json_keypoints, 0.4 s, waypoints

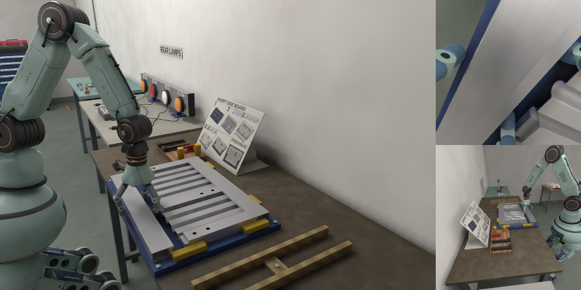R 170 -342 810, -4 1 -100, 97 -25 -4, 97, tips 0 -54 147, 51 29 146, -50 28 146. Base. Camera -241 -1129 1347, 64 68 -37, 72 -69 -1
{"arm": {"points": [175.5, -343.2, 929.9, 113.3, -327.7, 812.7, 227.1, -356.8, 807.4], "thumb": [0.0, -54.3, 146.7], "index": [50.6, 28.7, 146.0], "middle": [-50.4, 28.2, 146.4]}, "base": [0.0, 0.0, 0.000]}

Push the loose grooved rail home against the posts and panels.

{"arm": {"points": [155.9, -339.7, 940.4, 118.2, -329.1, 813.7, 226.5, -356.8, 829.5], "thumb": [0.0, -53.6, 146.7], "index": [47.6, 27.2, 146.3], "middle": [-46.9, 27.0, 146.5]}, "base": [0.0, -0.1, 0.000]}
